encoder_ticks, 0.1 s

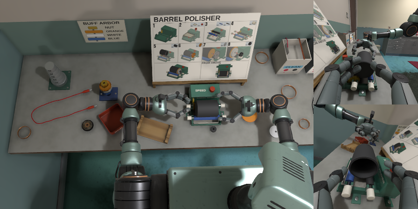R joints 7 12 74 87 -86 -27, 469 -100 86, 9 96 -26, 94 0 33, 83, tips 0 -51 145, 12 50 147, -12 50 147. L joints 9 6 76 88 -91 -5, 463 53 133, -1 -99 -13, -100 1 1, 20, tips 0 19 145, 12 -18 146, -12 -18 147. Torso joints 821. Base. Camera 28 181 1256, 37 0 -93, -3 -100 -1
2131,2180,2891,3038,1071,1736,83,0,-51,145,12,50,147,-12,50,147,2155,2121,2911,3055,1008,1996,20,0,19,145,12,-18,146,-12,-18,147,821,0,0,2048

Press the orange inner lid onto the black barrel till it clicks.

2117,2218,2966,2990,1068,1816,60,0,-39,145,12,38,147,-12,38,147,2175,2101,2797,3085,1011,1899,21,0,20,146,12,-18,147,-12,-19,146,821,0,0,2048
